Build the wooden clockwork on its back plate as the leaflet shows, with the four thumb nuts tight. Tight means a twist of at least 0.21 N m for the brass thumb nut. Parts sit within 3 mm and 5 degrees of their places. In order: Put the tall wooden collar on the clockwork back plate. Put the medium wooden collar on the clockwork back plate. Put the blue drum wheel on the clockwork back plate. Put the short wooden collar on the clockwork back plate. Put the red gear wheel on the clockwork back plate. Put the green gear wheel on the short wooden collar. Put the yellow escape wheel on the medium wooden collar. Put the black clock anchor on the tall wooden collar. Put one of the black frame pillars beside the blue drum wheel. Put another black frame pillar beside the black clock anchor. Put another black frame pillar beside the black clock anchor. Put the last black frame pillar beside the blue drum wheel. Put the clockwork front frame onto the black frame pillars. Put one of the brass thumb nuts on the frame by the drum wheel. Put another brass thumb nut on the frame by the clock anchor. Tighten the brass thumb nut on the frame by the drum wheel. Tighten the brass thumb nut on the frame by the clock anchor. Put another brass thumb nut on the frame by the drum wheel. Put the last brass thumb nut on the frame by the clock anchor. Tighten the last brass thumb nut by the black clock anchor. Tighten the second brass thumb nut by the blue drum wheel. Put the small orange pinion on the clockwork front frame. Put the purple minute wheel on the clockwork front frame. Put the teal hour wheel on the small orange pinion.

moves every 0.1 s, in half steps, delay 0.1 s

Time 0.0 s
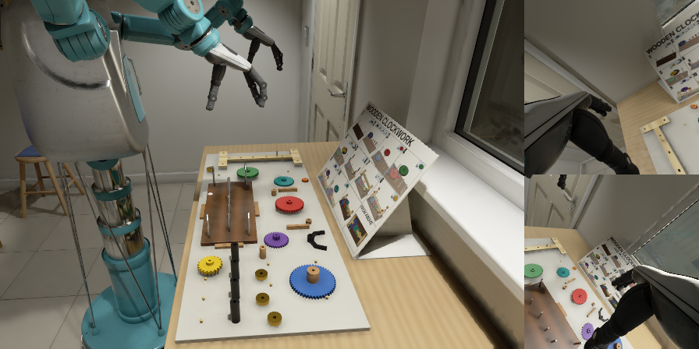C527 R481557449500600500595500532096t515488623i521606624m504606625e408470406 L498557556500600500405500468096t515512623i521394624m504394625e427534598

hold
B499496498
B496487491
B493475483
B490463475
B486453469
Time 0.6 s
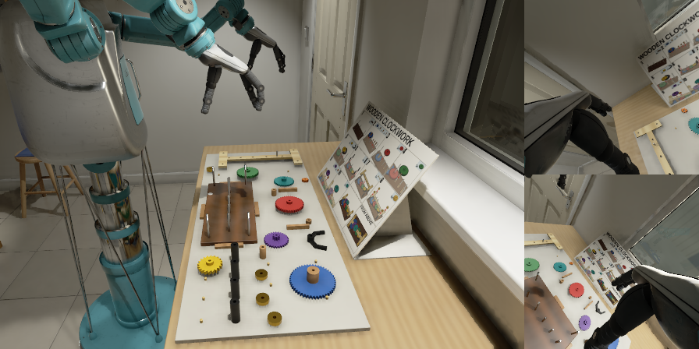C527 R479556438500600500596500529096t515488623i521606624m504606625e405470399 L500557544500600500404500471096t515512623i521394624m504394625e430534590

B484446465
B483443463
B483443462
B483445463
B485450466
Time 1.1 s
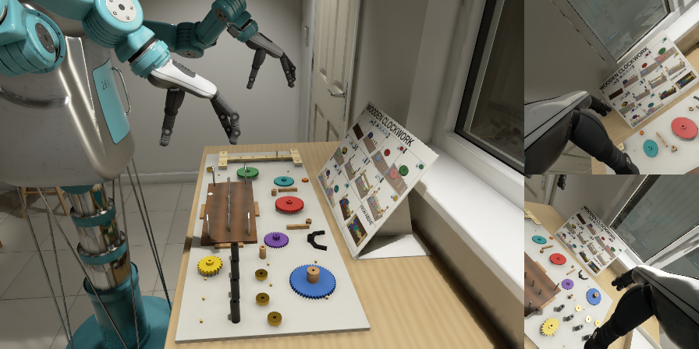C527 R467557389500600500599500515096t515488623i521606624m504606625e389470364 L503557491500600500401500485096t515512623i521394624m504394625e440534550

B488458471
B491468478
B494479486
B497491494
hold
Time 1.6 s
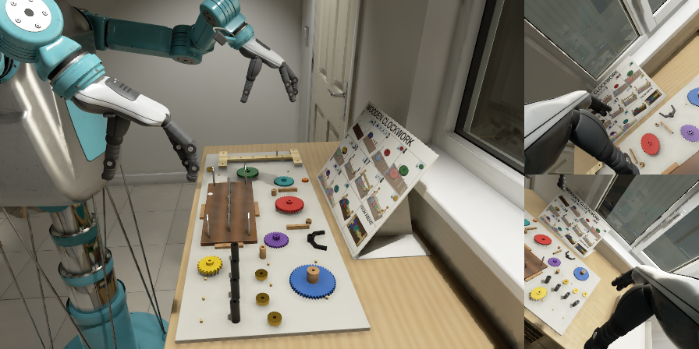C527 R456557361500600501600500506096t515488623i521606624m504606625e374470340 L501557459500600500400500494096t515512623i521394624m504394625e443534519

hold
hold
hold
hold
hold
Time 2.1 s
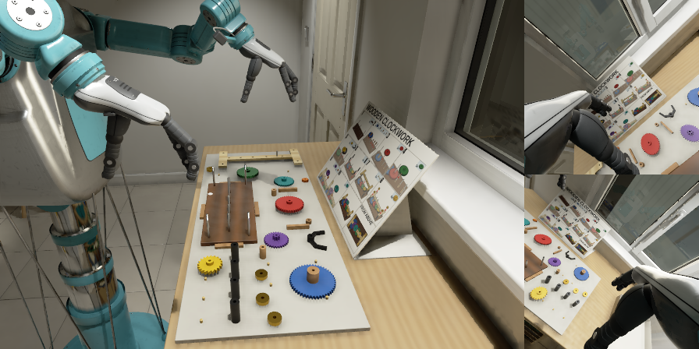C527 R456557362500600500600500506096t515488623i521606624m504606625e374470340 L501557460500600500400500494096t515512623i521394624m504394625e443534520

hold
hold
hold
hold
R500508500e495524486 L500508500e500520493
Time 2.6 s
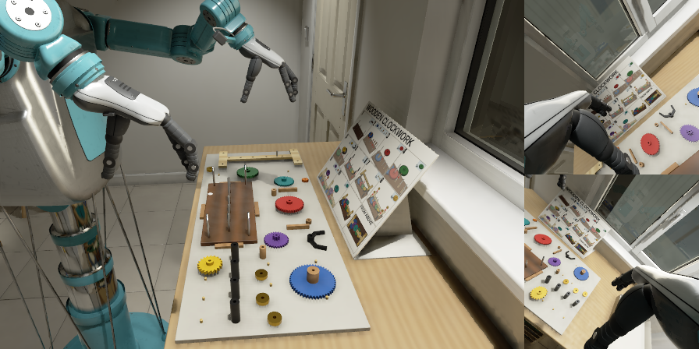C527 R456557362500600500600500506096t515488623i521606624m504606625e374470340 L501557460500600500400500494096t515512623i521394624m504394625e443534520

R500524500e490554473 L500524500e500550486
R502540499e492574471 L502542499e498570484
R502550499e496578474 L502552499e498578484
R501550502e498570480 L501550502e500572486
R501544502e498560487 L500544500e501562487
